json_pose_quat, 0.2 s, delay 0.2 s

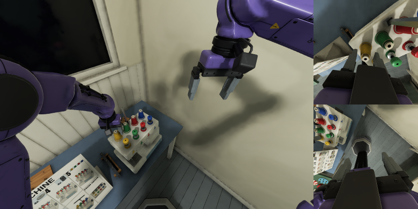R 388 -169 1320, 0 0 -100, 0 -100 0, 94. L 456 214 1013, 0 0 -100, 12 -99 0, 50. Base. Camera 133 -2 1520, 73 -2 -68, -3 -100 0
{"right": {"position": [0.388, -0.169, 1.320], "rotation": [0.001, -1.000, -0.001, 0.000], "gripper": 0.094}, "left": {"position": [0.456, 0.214, 1.013], "rotation": [0.001, 0.998, 0.058, 0.000], "gripper": 0.050}, "base": [0.000, 0.000, 0.000]}

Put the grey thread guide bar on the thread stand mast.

{"left": {"position": [0.447, 0.222, 1.056], "rotation": [0.001, 0.995, 0.102, 0.000], "gripper": 0.032}}
